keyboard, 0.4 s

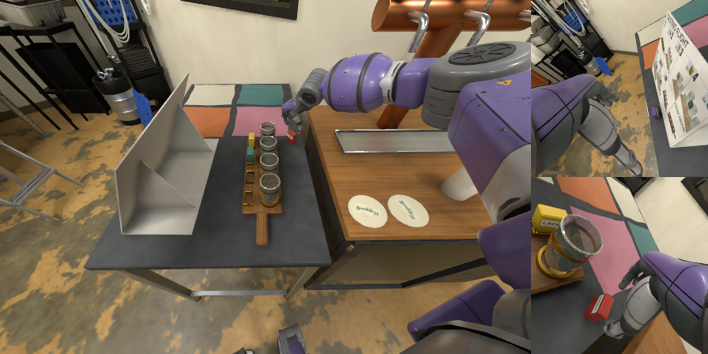R 106 400 593, 22 97 14, -56 0 83, 38, tips 15 10 124, 15 83 125, 6 44 74, -10 40 66. L -408 143 169, 0 100 0, 34 0 -94, 96, tips 15 12 123, 21 -106 124, 4 -106 125, -13 -107 122. Base. Head -20 50. Camera 1327, 0 77 64, 100 0 0

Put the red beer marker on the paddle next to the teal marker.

R> a1 f16
